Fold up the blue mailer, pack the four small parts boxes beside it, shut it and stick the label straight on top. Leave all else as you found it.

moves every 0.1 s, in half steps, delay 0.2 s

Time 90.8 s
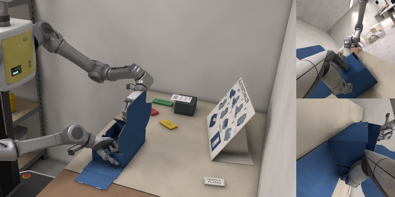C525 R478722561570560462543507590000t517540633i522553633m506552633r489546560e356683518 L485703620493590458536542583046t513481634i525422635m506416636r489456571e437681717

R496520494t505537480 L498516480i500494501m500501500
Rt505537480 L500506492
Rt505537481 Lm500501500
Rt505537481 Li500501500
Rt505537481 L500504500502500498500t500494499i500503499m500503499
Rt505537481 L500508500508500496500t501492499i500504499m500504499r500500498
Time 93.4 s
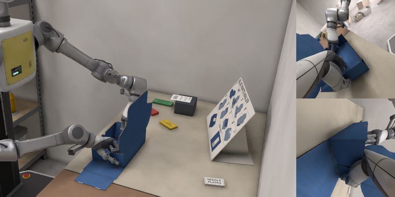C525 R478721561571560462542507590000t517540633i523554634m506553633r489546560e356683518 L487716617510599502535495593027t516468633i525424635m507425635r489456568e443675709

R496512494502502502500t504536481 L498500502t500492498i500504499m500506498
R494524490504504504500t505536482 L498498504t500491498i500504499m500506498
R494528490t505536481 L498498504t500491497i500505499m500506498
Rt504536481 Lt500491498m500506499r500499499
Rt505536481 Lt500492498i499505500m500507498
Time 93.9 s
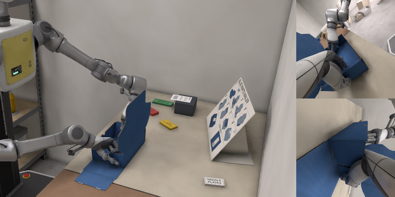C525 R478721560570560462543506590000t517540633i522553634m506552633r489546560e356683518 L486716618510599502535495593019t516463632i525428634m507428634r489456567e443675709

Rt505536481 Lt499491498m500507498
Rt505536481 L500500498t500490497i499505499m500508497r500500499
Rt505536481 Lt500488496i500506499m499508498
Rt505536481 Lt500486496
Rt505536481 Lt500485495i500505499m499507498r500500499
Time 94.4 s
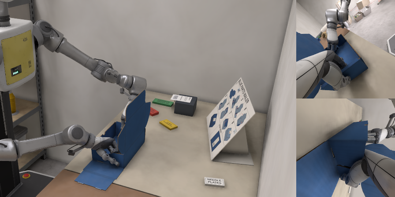C525 R478722560570560462543506590000t517540633i522553633m506552633r489546560e356683518 L487716618510599502535495593010t517460632i525434634m507434634r489455565e443675709

Rt505536481 Lt500484495i500504499m500507498
Rt505536481 Lt500483493i499505498m500508497
Rt505536481m499485491 L500498496t500482493i499505499m500507497r500500499
Rt505536481 L500496496t500481493i499505499m500508497
Rt505536481 Lt500480492
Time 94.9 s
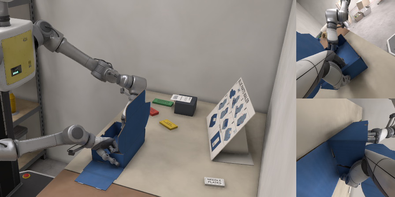C525 R478722560570560462543506590000t517540633i522553634m506552633r489546560e356683518 L487716619510599502535494593004t517458632i525437634m507437634r489455564e443675709

Rt505536481 L500498496496500502500t500479491i499507498m499510496
Rt505536481 L500496498484500506500t500477490i499509497m499512495r500499499
Rt505536481 L500496502474502508500t500476490
Rt505536481 L502496504468502511500t500475489i499509497m499513494
Rt505536481 L502496504468502513500t500474488i499510496m499514493r500500499
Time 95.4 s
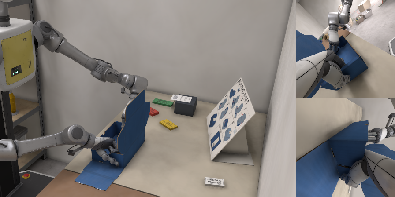C525 R478722560570560462543506590000t517540633i522553634m506552633r489546560e356683518 L487715619506599489536508593003t518457632i525437634m507437635r489454563e442676712

Rt505536481 L504496504468502513500t500474488i498512496m499515492
Rt505536481 L504496506468502513500t500473487i498512495m499516491
Rt505536481 L504496506470502513500t500473487i498513495
Rt505536481 L502498506476502510500t500473486i498514494m498518490r500500498
Rt505536481 L502498504486500506500t499473486i498516493m499520489
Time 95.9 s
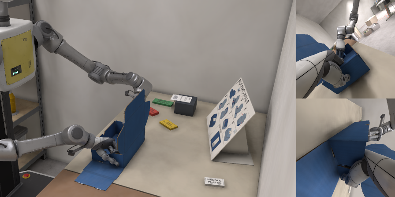C525 R478722560570560462543506590000t517540633i522553634m506552633r489546560e356683518 L487714619495593463536536586003t518454632i525435635m507435636r489454562e437681715

Rt505536481 L500498502494500502500t499473486i497517493m499521488
Rt505536481 Lt499473486i497518493
Rt505536481 Lt499471485
R496522492t504532485i499487494m499487493r499501500 L500498500502500500500t499475488i497515494m494519489r500499499
R496512494t503526489i500491496m499490495 L498500498514498496500t497482493i498512496m494516492
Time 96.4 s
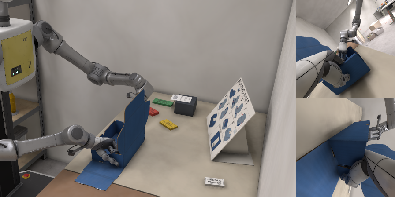C525 R478722560570560462543506590000t517540633i522553634m506552633r489546560e356683518 L487714619494591460536539585003t518454631i526435635m511435636r489454561e436682715

R496502494502502504500t502521492i500493497m500492496 L498500496524498492500t496487495i498509497m495514493
R498500494504502508500t501517494i499495498m499494497 L498500494528498489500t496491497i499507498m497512494
R500500494504502510500t501515495i499497499 L496500494528498489500t495492497i499506498m499511494
R498500496502500508500t501513496m498495498 L494506496526498492500t495493498i500504499
Rt501512496i500498499 L496510496520498494500t495493497i500503499m499509495
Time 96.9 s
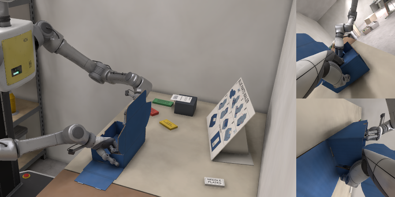C525 R478721559567565463543506590000t517539633i524554634m507554634r488547560e357680516 L487715619502598481536517592004t517457633i525436635m507436635r489453560e439679714

R498502498t501511496m499495498 L498514498t495493497i500502499m499508496
Rt501511497 L498516500502500498500t495493498i500501500m500507497
Rt501510497 L498522502t495493498
Rt501510497 L498528502t496493498i499500500m500506498
Rt501510497i499498499 L498532502t500491497i499503499m499504499
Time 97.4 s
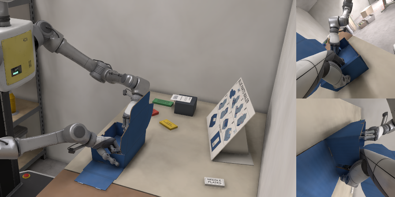C525 R478721559567565464543507590000t517539634i525554634m506554634r488547560e358679515 L487717619505599487537511592005t517459633i526437635m507438634r489453559e440678713

Rt501510497 L498534504t500491497
Rt501509497 L498534504t500491497
Lt500491497
Lt500491497
Lt500491497i500501499
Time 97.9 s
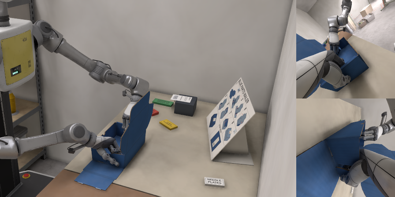C525 R478721559567565464543507590000t517539634i524554634m506554634r488547560e358679515 L487718618507599486537510592005t517460633i525438634m506438634r489453559e440678713

Lt500491497
Lt500491498
Rt501505499i500499500m500497499 L498528504t501483494i499505499m500507497r500501502
Rt500501500i500499500m500499500 L498522504t503470486i498512495m499513493r500501503
R498498500498502496500t500499500i500501500m500501500 L498516504t505463480i497515493m499517491r500501502
R494488500496502488500 L498510504t505464480
R490478502494500480500t500500499i500502500m500501500 L496508504t505464481i497515494m499517491r500500501
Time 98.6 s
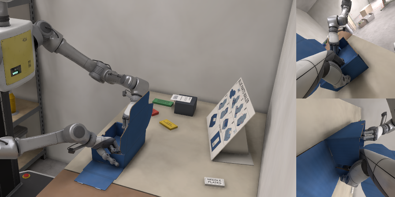C525 R478721559568564463543507590002t516537634i524555634m507555635r488547560e358679516 L487718618507599486537510592003t517458633i525439634m507438634r489453559e440678713

R486468504492500476500t500499500i500502500m500501500 L496506502t504464481
R480454508492500480500t499496500i500505500m500504499 Lt504464481
R474430512t499492500i501511501m500512500r500498505 Lt504464481i498516493
R468418509500500498500t498490500i501515501m500516500 Lt504464481
R468422501504498504500t498489500i501516501m500516501r501499506 Lt504465481
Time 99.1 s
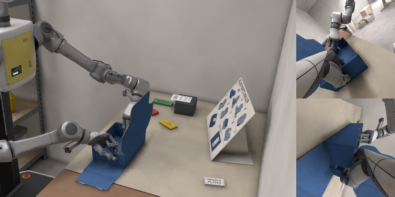C525 R474710560576551460544505590011t516533634i524560634m507561634r488546561e350684517 L487718618506599487537510592003t517458633i525438634m504438634r489453559e440678713

R470442489510496512500t498489500i500514501m500513501r501499506 Lt504465481
R476464474516492520500t498489500i500512500m500511500r500499505 Lt504465481
R477480464518490526500t499494500m500507500r500499504 Lt504465481
R479488460520488526500r500499502 Lt504465481
R479488458523488528500t500501500 Lt504465481
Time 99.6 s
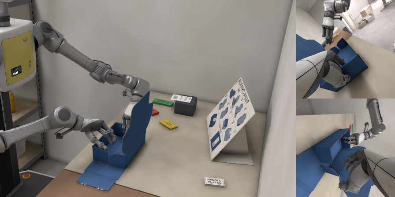C525 R467697557571564469539501592048t513517634i525582635m507582635r489544570e349665503 L487718618506599487537510592003t517458633i526438634m504438634r489453559e440678713

R479488456523488528500 Lt504465481
R479488454523490528500 Lt504465481
R479490452523492528500e514388480 Lt503465481
R483488462520492524500 Lt503465481
R490492484 Lt503465481i496517492
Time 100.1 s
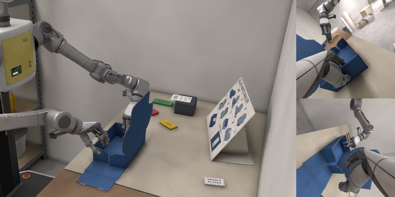C525 R460696545554584492530490595049t513518634i525583635m507583635r489543571e349635493 L487718618506599487537510592003t517458633i526438634m504438634r489453559e440678713

Lt503465481
Lt503465481
R500498502 Lt503465481
Lt503465481
Lt503465481m502518490
R498498504 Lt502465481
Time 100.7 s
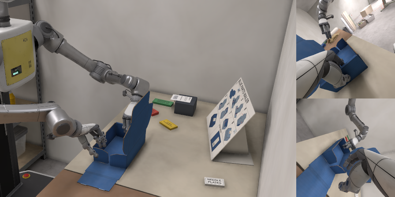C525 R459695544551586495529488595049t513518634i525583635m507583635r489543571e349630492 L487718618506599487537510592003t517458633i523438634m504438634r489453559e440678713

Lt502465481
L498506504t502465481i499519492
Lt501466482
Lt501466482
R498498500502500502500 Lt501466482i498520491
R490502476510498508500 L498506508494500504500t500466482
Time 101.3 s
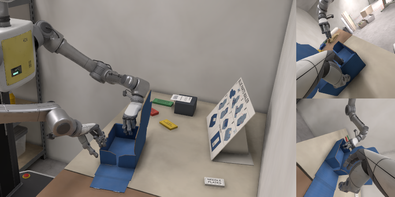C525 R459695544551586495529488595049t513518634i525583635m507583635r489543571e349630492 L487718619505599487536510593002t517457633i524437635m501440633r489453560e440678713

R479506452522496514500 L500506512486500506500t500466482
R473506441530494517500 L502508514482500508500t500466482
R471506439532492519500 L502508514482500508500t500465482m504517491
R471508437532492519500 L502508512482500508500t500465482
R473508437532492519500 L502508514480500508500t499466482m502516492
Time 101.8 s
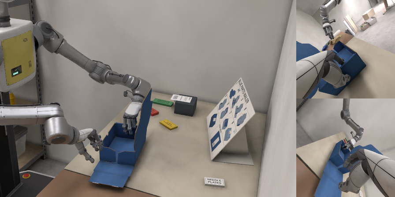C525 R453697533540590514528473592049t513518634i525583635m507583635r489543571e346634492 L488718620501597477536522591002t517457633i525437635m503440634r489453560e438680715

R473510439532492519500 L502508514480500508500t499465482m496511495
R475516444530492519500e536532515 L502508512482500508500t500465481m496512494
R483528462522494514500 L502506508488500506500t500465482m499514493
R492540482512498508500 L500506504t500465482
R496552498506498502500 Lt500465482
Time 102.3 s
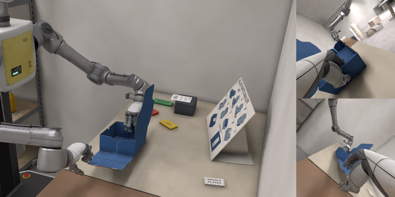C525 R447700520526588539527455585049t513518634i525583635m507583635r489543571e350642495 L488718622496593463534536587003t517458633i526437634m507439634r489453560e435683717

R500552506504500500500 Lt500465482
R500536506502500500500 Lt500465482
Lt500465482
Lt500465482
Lt500465482
